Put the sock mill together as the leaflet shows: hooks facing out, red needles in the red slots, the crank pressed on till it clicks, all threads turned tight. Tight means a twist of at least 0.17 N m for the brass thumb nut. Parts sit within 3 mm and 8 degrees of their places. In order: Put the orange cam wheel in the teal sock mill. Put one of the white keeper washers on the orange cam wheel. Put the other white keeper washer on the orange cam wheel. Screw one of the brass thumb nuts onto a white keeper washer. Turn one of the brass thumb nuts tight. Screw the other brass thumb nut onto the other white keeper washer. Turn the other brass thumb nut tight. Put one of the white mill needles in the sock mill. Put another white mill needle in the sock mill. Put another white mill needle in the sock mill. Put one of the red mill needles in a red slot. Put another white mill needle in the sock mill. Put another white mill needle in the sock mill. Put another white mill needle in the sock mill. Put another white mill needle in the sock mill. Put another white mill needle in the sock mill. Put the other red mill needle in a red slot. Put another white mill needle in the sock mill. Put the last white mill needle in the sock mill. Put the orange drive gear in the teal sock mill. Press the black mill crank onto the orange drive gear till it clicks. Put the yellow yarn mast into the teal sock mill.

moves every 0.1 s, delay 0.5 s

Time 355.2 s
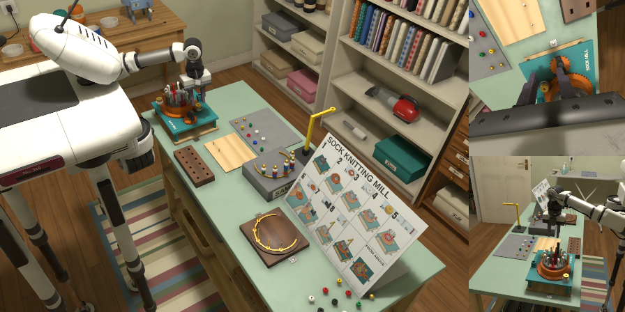C544 R466721562502600498408501461034e378683551

R555492483500524499500
R554492483500524499500
R554492483500524500500
R554492483500524500500
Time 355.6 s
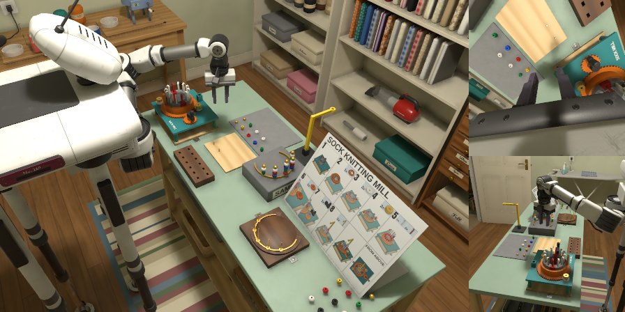C544 R489716554500600497400500495034e402679558

R554492483500524499500
R554492484500524499500
R555492484500523500500
R555493484500523500500
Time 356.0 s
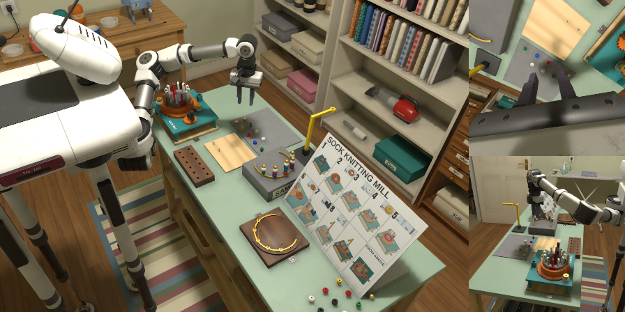C544 R513712547499600497405500531034e428678559

R555493485501521499500
R555493485501517499500
R549499487500511499500
R538508490500506499500
